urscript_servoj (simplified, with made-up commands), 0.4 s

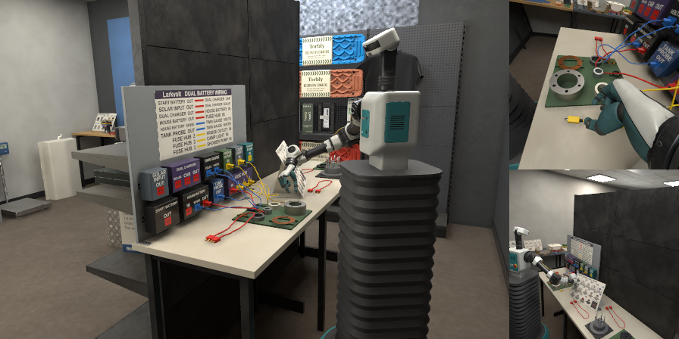R joints -19 62 80 -65 63 123, 309 -373 935, -25 37 -90, 83 56 0, 18, tips 15 24 124, 15 70 125, 7 44 74, -10 40 66, -21 39 60. Torso joints 456. Base. Camera 592 1470 1453, -5 -98 -21, -100 5 -2
servoj([-0.3273, 1.0863, 1.3956, -1.1407, 1.0988, 2.1499])
rq_move(208)
set_thumb([0.015, 0.024, 0.124])
set_index([0.015, 0.070, 0.125])
set_middle([0.007, 0.044, 0.074])
set_ring([-0.010, 0.040, 0.066])
set_little([-0.021, 0.039, 0.060])
set_torso([0.456])
set_base([0.000, 0.000, 0.0000])

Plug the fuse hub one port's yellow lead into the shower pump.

servoj([-0.3523, 1.0080, 1.3881, -1.1958, 1.1004, 2.1203])
rq_move(209)
set_index([0.015, 0.069, 0.125])
set_middle([0.007, 0.044, 0.073])
